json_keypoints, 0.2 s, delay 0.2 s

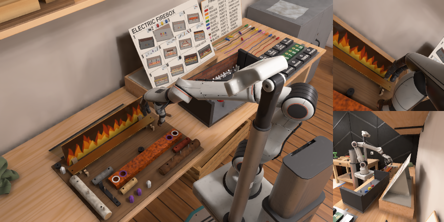R 467 208 186, 11 1 -99, 98 19 11, 66, tips 22 23 177, 33 110 178, 9 110 178, -14 57 94, -30 55 85. Base. Camera -446 726 1199, 61 -40 -68, -54 -84 0
{"arm": {"points": [453.6, 206.4, 305.1, 425.5, 199.7, 181.1, 508.8, 216.0, 190.8], "thumb": [21.7, 23.0, 177.0], "index": [33.3, 109.9, 178.4], "middle": [8.6, 109.8, 177.8], "ring": [-14.0, 57.2, 93.8], "little": [-30.2, 55.2, 84.7]}, "base": [0.0, 0.0, 0.000]}

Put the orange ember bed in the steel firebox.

{"arm": {"points": [410.1, 283.5, 270.6, 371.0, 274.7, 149.6, 454.5, 293.6, 151.6], "thumb": [21.8, 22.5, 176.9], "index": [33.4, 109.2, 178.2], "middle": [8.6, 109.9, 177.9], "ring": [-14.1, 57.4, 93.5], "little": [-29.5, 55.1, 84.5]}, "base": [-0.1, 0.1, 0.000]}
